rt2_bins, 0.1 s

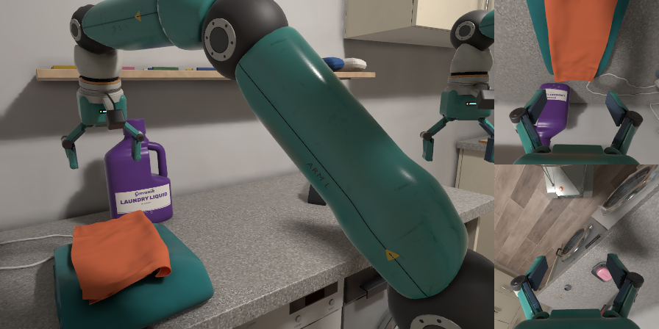R 434 65 212, 0 0 -100, 0 100 0, 96. L 271 714 228, 21 20 -96, -70 72 0, 96. Camera -257 321 356, 95 22 -22, 22 -98 -2

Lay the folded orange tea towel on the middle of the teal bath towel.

1 128 128 128 128 128 128 0 128 128 128 128 128 128 0
